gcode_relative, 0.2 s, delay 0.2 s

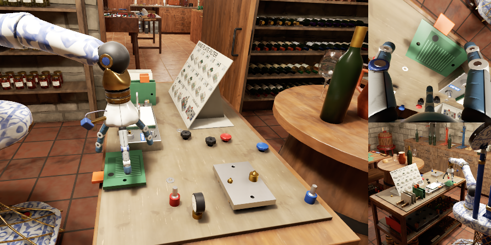R 587 -364 90, 5 -4 -100, -3 100 -4, 142, tips 0 -82 147, 71 41 147, -71 41 147. Base. Camera 594 -962 479, 22 87 -45, 97 -23 4

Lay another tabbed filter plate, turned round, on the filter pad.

G91 G1 X-0.2 Y-0.4 Z-4.3 A0.1 B0.0 C-0.3 S142.1
